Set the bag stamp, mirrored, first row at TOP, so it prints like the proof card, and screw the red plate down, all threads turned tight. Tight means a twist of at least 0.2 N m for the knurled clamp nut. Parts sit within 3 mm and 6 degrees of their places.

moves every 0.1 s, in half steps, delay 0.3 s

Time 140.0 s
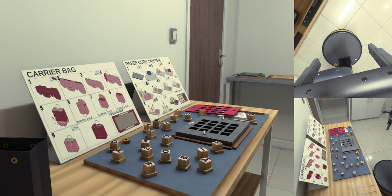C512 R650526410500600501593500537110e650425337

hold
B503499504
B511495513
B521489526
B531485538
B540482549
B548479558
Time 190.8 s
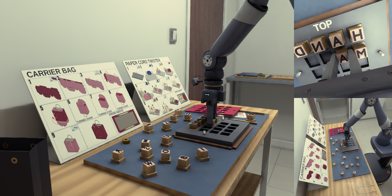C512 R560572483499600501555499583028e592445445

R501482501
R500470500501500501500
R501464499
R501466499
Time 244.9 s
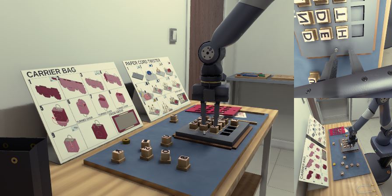C512 R551565453500600502593500463028e591437426

R406502413499482501500
R409506418499482501500
R424516429499484501500
R450526454499490501500
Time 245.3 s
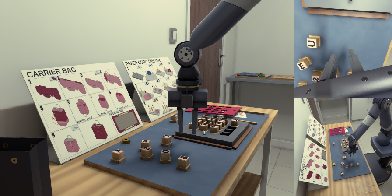C512 R527565431501600501598499479028e580440417

R473522476499494501500
R491510492
hold
hold
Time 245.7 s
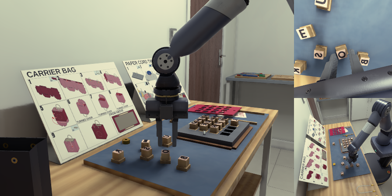C512 R513569418501600501599499489028e569447410

hold
hold
hold
R501498501
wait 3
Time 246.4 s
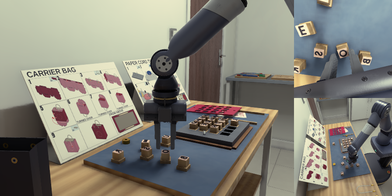C512 R512570417500600500599500489028e568448410

R503508500500500500506
R504516501
R503520500
R501520501
R501516501
R501508501
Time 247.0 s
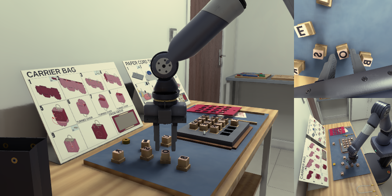C512 R512572418500600500599500489034e567449410

R503502500
hold
hold
hold
